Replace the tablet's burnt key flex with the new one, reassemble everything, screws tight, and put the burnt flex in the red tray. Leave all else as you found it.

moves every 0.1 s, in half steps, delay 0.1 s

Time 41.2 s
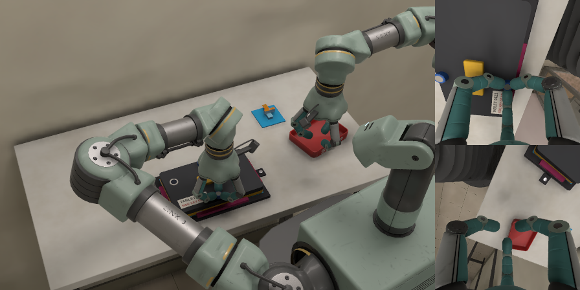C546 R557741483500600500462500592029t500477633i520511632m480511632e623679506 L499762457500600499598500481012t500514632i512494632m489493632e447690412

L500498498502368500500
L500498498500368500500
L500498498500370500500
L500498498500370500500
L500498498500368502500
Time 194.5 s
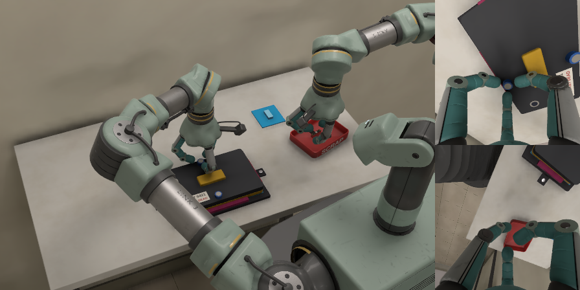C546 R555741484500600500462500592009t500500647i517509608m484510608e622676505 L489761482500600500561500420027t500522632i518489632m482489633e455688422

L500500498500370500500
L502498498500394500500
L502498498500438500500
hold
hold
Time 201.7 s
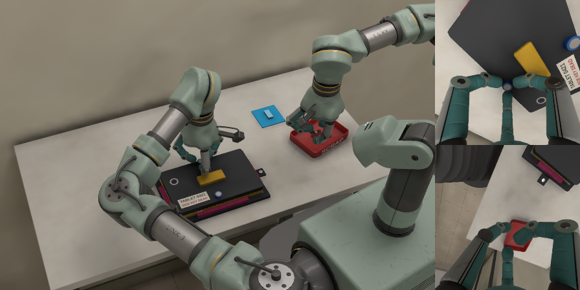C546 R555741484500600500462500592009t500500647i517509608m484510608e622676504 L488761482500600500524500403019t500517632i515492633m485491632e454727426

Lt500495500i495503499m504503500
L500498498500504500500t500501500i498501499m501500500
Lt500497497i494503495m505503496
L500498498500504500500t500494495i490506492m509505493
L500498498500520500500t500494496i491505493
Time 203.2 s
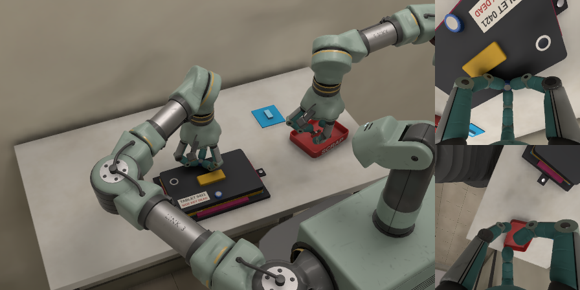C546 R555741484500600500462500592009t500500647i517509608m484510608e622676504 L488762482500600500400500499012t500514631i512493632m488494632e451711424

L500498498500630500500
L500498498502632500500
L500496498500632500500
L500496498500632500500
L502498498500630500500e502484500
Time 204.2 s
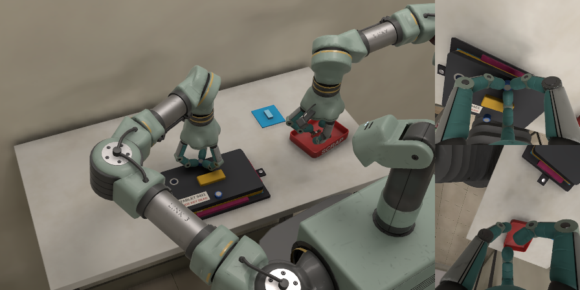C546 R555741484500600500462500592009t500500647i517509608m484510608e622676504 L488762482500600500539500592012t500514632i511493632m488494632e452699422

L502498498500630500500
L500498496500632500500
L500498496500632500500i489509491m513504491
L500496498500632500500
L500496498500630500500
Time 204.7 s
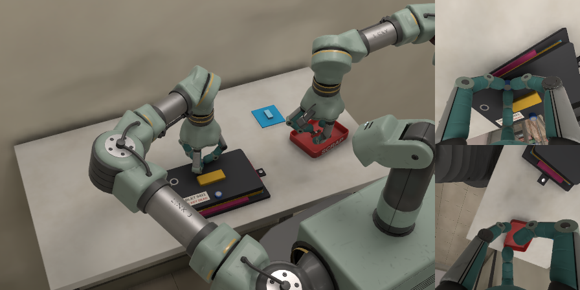C546 R555741484500600500462500592009t500500647i517509608m484510608e622676504 L488762482500600500599500514012t500514632i512493632m488494632e453695422

L500498498500630500500
L500498498500632500500
L500498498500632500500
L500498498500632500500
L500498498500632500500
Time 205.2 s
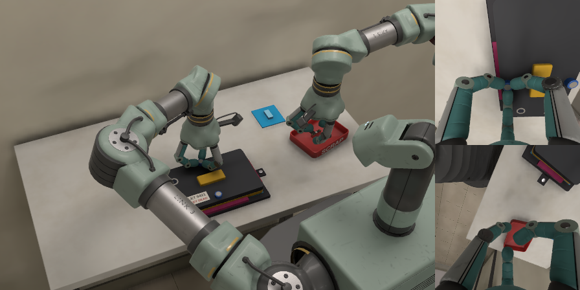C546 R555741484500600500462500592009t500500647i517509608m484510608e622676504 L488762482500600500562500422012t500514632i512493632m488494632e454691422

L500498498500630500500e504498504
L500498498500602500500
L500498496500558500500
hold
Lt500496497i493507494m509502494
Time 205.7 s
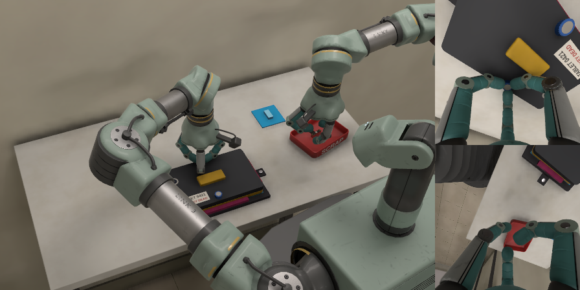C546 R555741484500600500462500592009t500500647i517509608m484510608e622676504 L488762482500600500500500400012t500514632i512493632m488494632e454690422

hold
Lm508502495
L502496498t500498499i496503498m504501498
L502496498500498500500t500500501i499500500m500501500
L502498498500478500500t500502500i501499500m498500500
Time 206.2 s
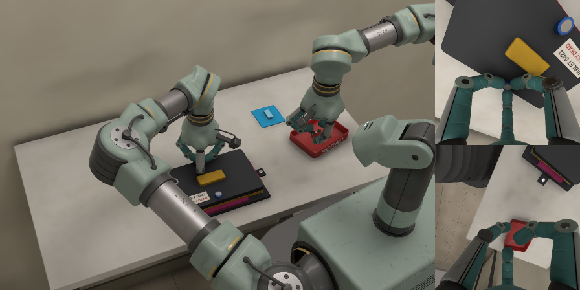C546 R555741484500600500462500592009t500500647i517509608m484510608e622676504 L488761482500600500501500400013t500515632i513493633m488493632e454690422

L500498498500448500500t500503500i502498500m497499500
L500498498500416500500
L500498498500390500500
L502498498500376500500
L502498498500370500500
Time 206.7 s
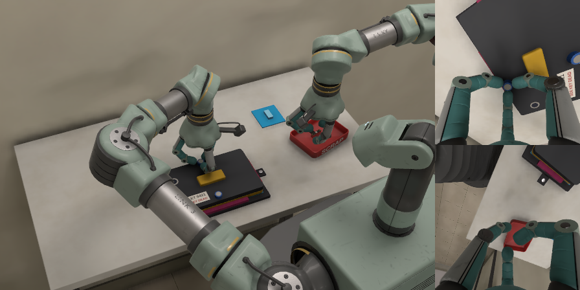C546 R555741484500600500462500592009t500500647i517509608m484510608e622676504 L488762482500600499569499428019t500517632i515491633m485492632e454692422

L500498498502370502500
L500498498502370502500i501499499m500499500
L500498496500368500500
L500496496500368500500t500501500m499499500
L500496498500368500500e494524500
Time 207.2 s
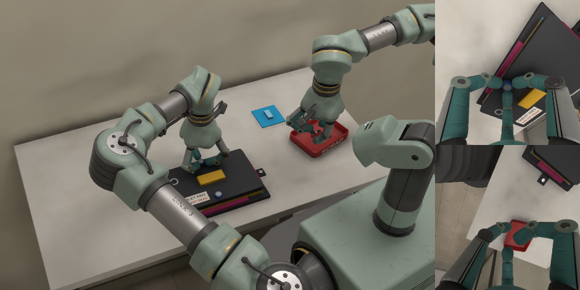C546 R555741484500600500462500592009t500500647i517509608m484510608e622676504 L488762482500600500599500513020t500518632i515491632m485491632e453694422

L500498498500368500500
L502498498500368500500
L502498498500370500500
L502498498500370500500
L500498498502370500500
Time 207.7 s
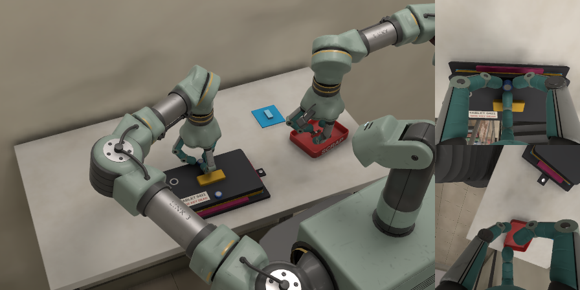C546 R555741484500600500462500592009t500500647i517509608m484510608e622676504 L488761482500600500530500595021t500518632i516491632m484491632e452699422

L500498498500368502500
L502498498500368502500
L502498498500368500500e498530504
L502498498500370500500
L500498498500370500500
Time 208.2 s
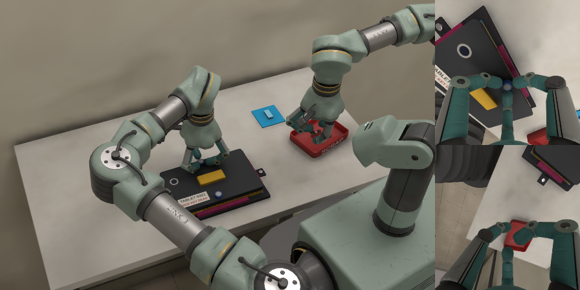C546 R555741484500600500462500592009t500500647i517509608m484510608e622676504 L488762482500600500441500581021t500518632i516491632m484491632e451705423

L500496498500370500500
L500498498500368500500
L502498498500368500500
L502498498500368500500e502536506
L502498498500370500500
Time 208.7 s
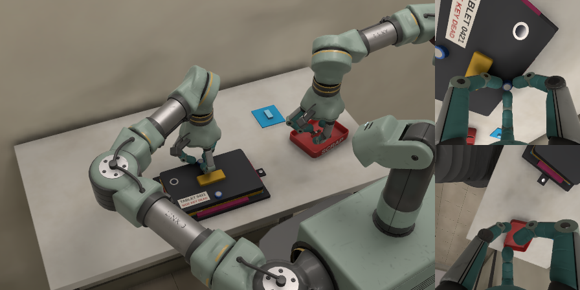C546 R555741484500600500462500592009t500500647i517509608m484510608e622676504 L488761482500600500401500490021t500518632i516491632m484491632e451711423

L500498498500370500500
L500498498500370500500
L500498496500368500500
L500498496500368500500
L502498498500376500500
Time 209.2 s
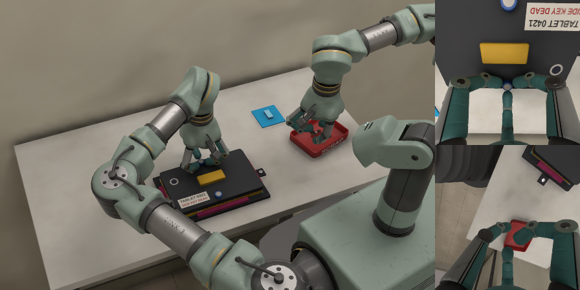C546 R555741484500600500462500592009t500500647i517509608m484510608e622676504 L488762482500600500458500409021t500518632i516491632m484491632e452718424

L502498498500388500500e511536509
L500496498500402502500e517552513
L500498498500434500500
L502498498500468500500t500500501
L500498498500490500500
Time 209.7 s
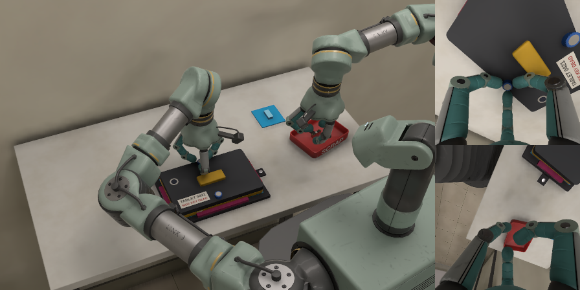C546 R555741484500600500462500592009t500500647i517509608m484510608e622676504 L488761482500600500523500403021t500518632i516491632m484491632e454726426

hold
hold
L502498498500502500500t500497500i498502501m502501501
L502498498500504500500t500495500i496503501m504502501
Lt500495500i496503500
L500498498502504500500t500498500i495503500m505503500
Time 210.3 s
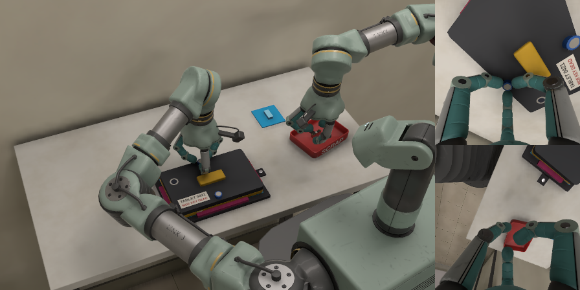C546 R555741484500600500462500592009t500500647i517509608m484510608e622676504 L488761482500600499523499403015t500515633i513492633m486492633e454726426

Lt500499499i497502498m503502498
L500500498500508500500t500495496i493504494m507504494
L500500498500532500500t500491493i488507490m512506490
L500498498500560500500i488507490m512507490
L500496498500592500500m511506491
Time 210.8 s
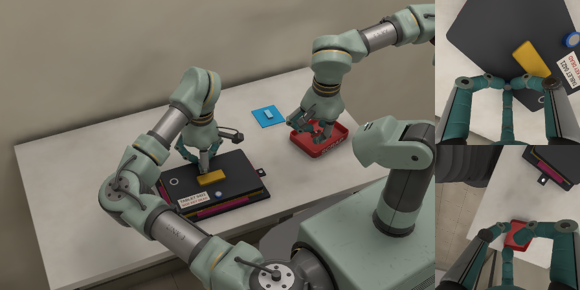C546 R555741484500600500462500592009t500500647i517509608m484510608e622676504 L488762482500600500510500401012t500514632i512493632m488493632e454725426

L500496498500614500500e489456493
L500496498500626500500
L500496498502630500500m511507492
L500496498502630500500
L500496498500632500500
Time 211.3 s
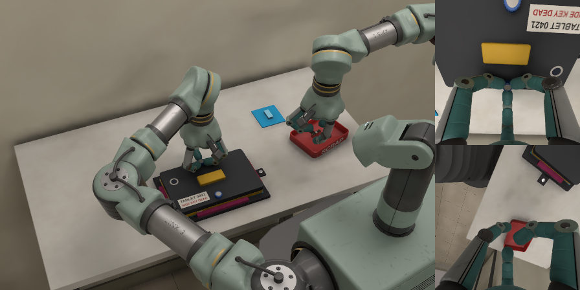C546 R555741484500600500462500592009t500500647i517509608m484510608e622676504 L488762482500600500427500432012t500514632i512493632m488493632e451716424

L500496498500632500500
L500496498500632500500
L500496498500630500500
L500496498500630500500
L500496498500630500500
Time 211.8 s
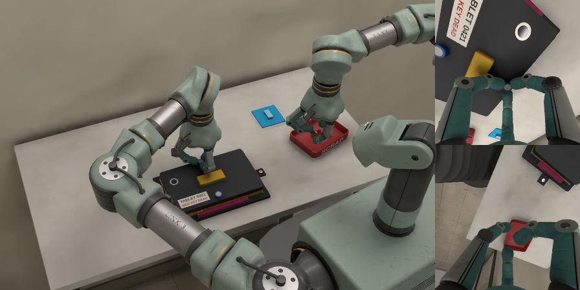C546 R555741484500600500462500592009t500500647i517509608m484510608e622676504 L488762482500600499404500528012t500514632i512493632m488493632e451708423

L500496498502632500500
L500496498502632500500
L502496498500632500500
L502496498500630500500
L502496498500630500500
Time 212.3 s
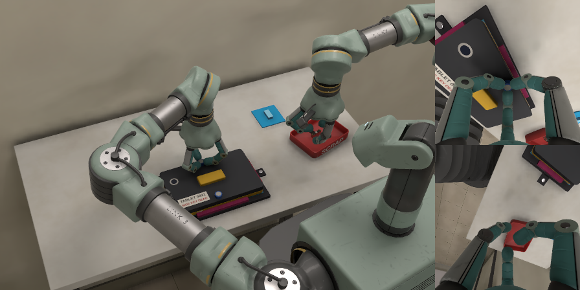C546 R555741484500600500462500592009t500500647i517509608m484510608e622676504 L488762482500600500476500597012t500514632i512493632m488493632e451702423

L502496498500632500500e504486502
L502496498500632500500
L502496498500632500500
L502496498500632500500
L502498498500632500500
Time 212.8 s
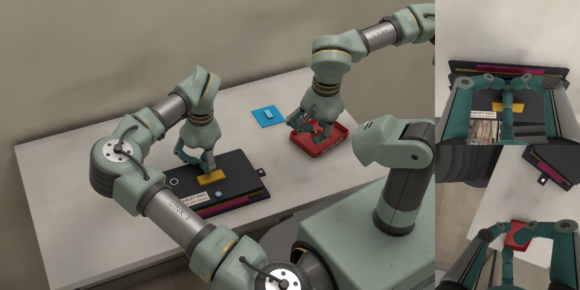C546 R555741484500600500462500592009t500500647i517509608m484510608e622676504 L488762482500600499578500563012t500514632i512493632m488493632e452697422

L500496498502630500500
L500496498500630500500
L500496498500632500500t500492495i489508491
L500496498500632500500
L500496498500632500500
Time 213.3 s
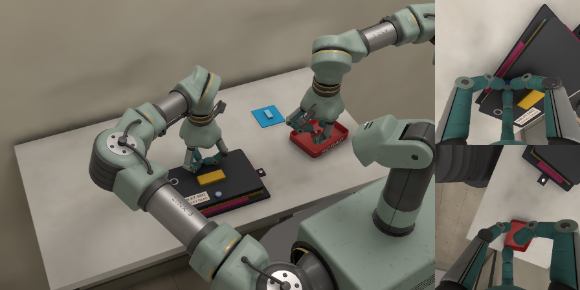C546 R555741484500600500462500592009t500500647i517509608m484510608e622676504 L488762482500600500597500475012t500514632i512493632m488493632e453693422

L500496498500630500500
L502496498500630500500
L500496498500632500500
L500496498500624500500
L500498498500586500500
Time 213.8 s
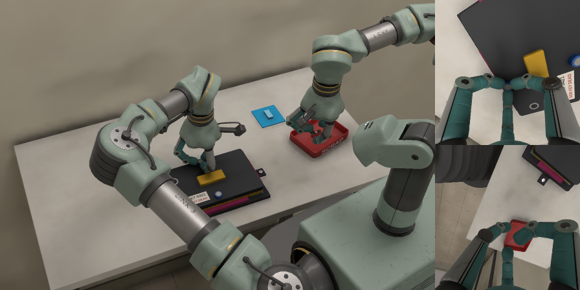C546 R555741484500600500462500592009t500500647i517509608m484510608e622676504 L488762482500600500518500402012t500514632i512494632m488493632e454690422

L500496498500542500500
hold
hold
hold
Lt500496497i494504496m506503496
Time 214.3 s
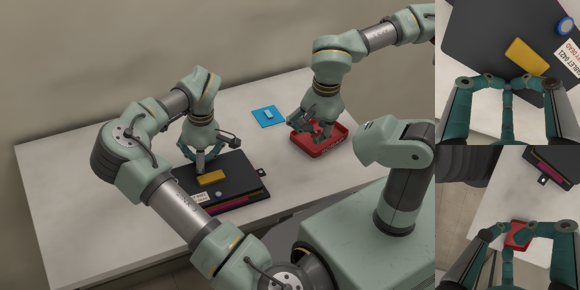C546 R555741484500600500462500592009t500500647i517509608m484510608e622676504 L488762482500600500500500400012t500514632i512494632m488493632e455689422

L500496496502492500500t500500499i499500500m501500500
L500498496500466500500t500502500i501499500m499499500
L500498496500436500500t500503500i502499500m498499500
L502498498500404500500i502499499m497499499
L502498498500384500500e496522504
L502500498500374500500t500501500
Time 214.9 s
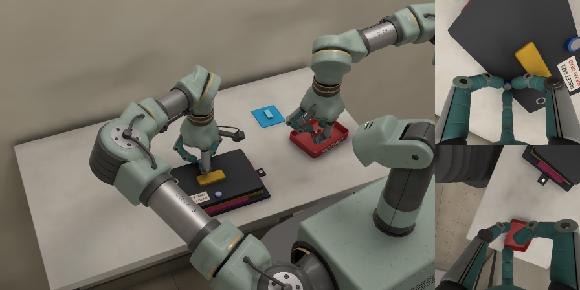C546 R555741484500600500462500592009t500500647i517509608m484510608e622676504 L488761482500600500543500410018t500517632i515492632m486492632e454691422

L500500498500370500500t500501500
L500498498502368500500
L500496496502368500500i501499500
L500496496500368500500m500500501
L500498498500370500500t500500501
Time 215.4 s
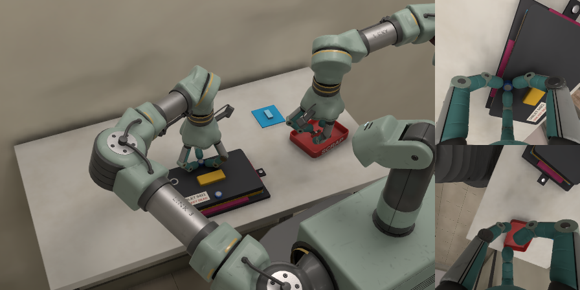C546 R555741484500600500462500592009t500500647i517509608m484510608e622676504 L488762482500600500599500490020t500518632i516492632m484491632e453694422

L500498498500368500500
L502498498500368500500
L502498498500368500500
L502498498500370500500m499500500
L500500496500370502500e496530504
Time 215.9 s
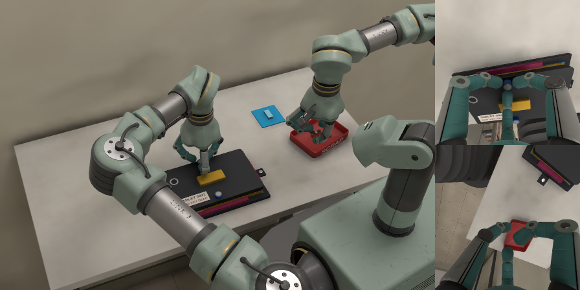C546 R555741484500600500462500592009t500500647i517509608m484510608e622676504 L488762482500600500559500581020t500518633i516491632m485491633e452698422

L500498498500368502500
L502498498500368500500
L502498498502368500500
L502498498500370500500
L500498498500370500500
